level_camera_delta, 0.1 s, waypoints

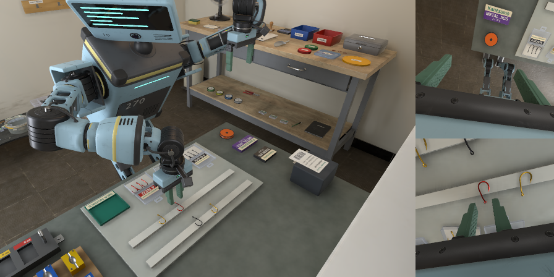R -87 644 600, 0 100 1, -69 1 -72, 27. L 128 370 1026, 0 100 0, -69 0 -72, 110. Base. Camera 687, 1 57 82, 100 -2 0

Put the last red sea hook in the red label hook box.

R501517500500500500487 L500500500 B500500500
